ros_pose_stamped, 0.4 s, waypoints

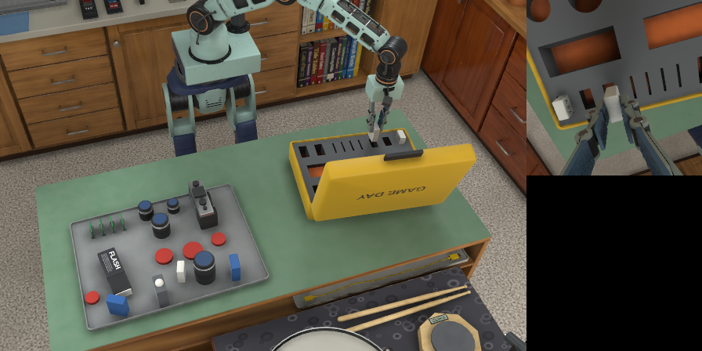R 521 405 1032, 0 -1 -100, -13 -99 1, 19. Base. Camera 1698 -393 2294, -63 23 -74, 32 95 2
pose: {position: {x: 0.5212, y: 0.4054, z: 1.0318}, orientation: {x: 0.998, y: -0.064, z: -0.001, w: 0.004}}
gripper: {position: 0.0190}
base: {forward: 0.0000, left: 0.0000, turn_left: 0.000}

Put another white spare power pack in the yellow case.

pose: {position: {x: 0.5215, y: 0.4121, z: 1.0178}, orientation: {x: 0.998, y: -0.064, z: 0.001, w: -0.001}}
gripper: {position: 0.0102}
